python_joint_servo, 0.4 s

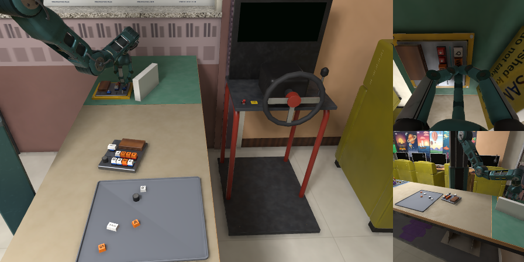R joints -29 33 69 40 -96 101, 468 294 852, 0 1 -100, 41 -91 0, 0, tips 0 -7 153, 7 4 153, -8 5 154. Torso joints 697. Base. Camera -61 -949 1495, 50 64 -58, 79 -62 1
arm.servo_j([-0.503, 0.571, 1.202, 0.702, -1.671, 1.762])
arm.gripper.move(0.000)
arm.move_thumb(0.000, -0.007, 0.153)
arm.move_index(0.007, 0.004, 0.153)
arm.move_middle(-0.008, 0.005, 0.154)
torso.move(0.697)
base.move(0.000, 0.000, 0.000)

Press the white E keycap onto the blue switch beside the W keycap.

arm.servo_j([-0.504, 0.576, 1.149, 0.697, -1.641, 1.738])
arm.gripper.move(0.043)
arm.move_thumb(0.000, 0.023, 0.130)
arm.move_index(-0.029, -0.016, 0.118)
arm.move_middle(0.029, -0.016, 0.117)
torso.move(0.696)
